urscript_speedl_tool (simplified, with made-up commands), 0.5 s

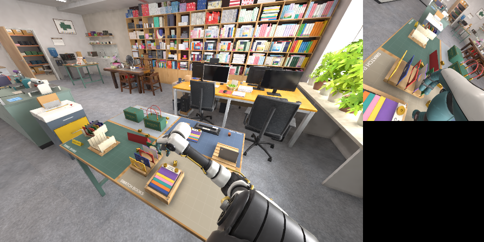R -102 527 492, -5 100 4, -81 -6 58, 40, tips 15 20 125, 24 74 125, 6 74 126, -10 40 66, -22 39 60. Base. Head -46 32. Camera 712, 0 54 84, 100 0 0

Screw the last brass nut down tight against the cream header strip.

halt
